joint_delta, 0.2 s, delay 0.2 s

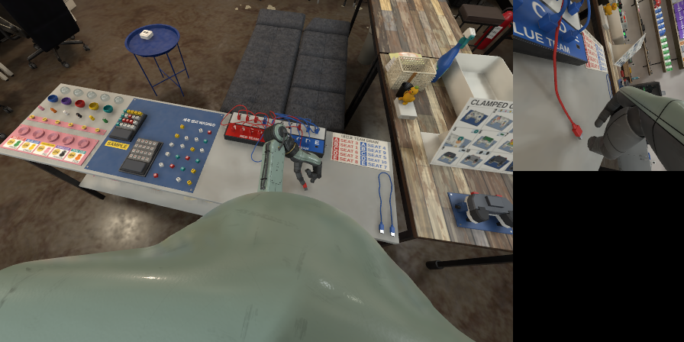R joints -6 14 89 -52 -112 43, 504 -113 60, -51 -26 -82, 42 -91 2, 11, tips 20 35 149, 21 77 150, 8 53 90, -13 49 80. Torso joints 616. Base. Camera 94 15 847, 45 10 -88, 23 -97 0

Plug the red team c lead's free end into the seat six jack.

R485563313474497549501t499499500i500500500m500500500r500500500 B500500500
